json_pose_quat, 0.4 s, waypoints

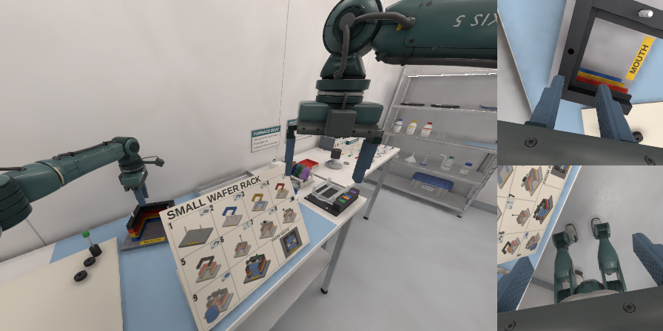R 413 -56 376, 0 0 -100, 0 -100 0, 110. L 532 515 134, 0 0 -100, -87 -50 0, 36. Base. Camera 119 19 520, 88 19 -44, 21 -98 0
{"right": {"position": [0.413, -0.056, 0.376], "rotation": [0.000, -1.000, 0.000, 0.000], "gripper": 0.110}, "left": {"position": [0.532, 0.515, 0.134], "rotation": [0.001, -0.866, 0.500, -0.002], "gripper": 0.036}, "base": [0.000, 0.000, 0.000]}

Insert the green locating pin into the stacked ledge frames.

{"left": {"position": [0.394, 0.589, 0.149], "rotation": [0.000, -0.931, 0.364, 0.000]}}
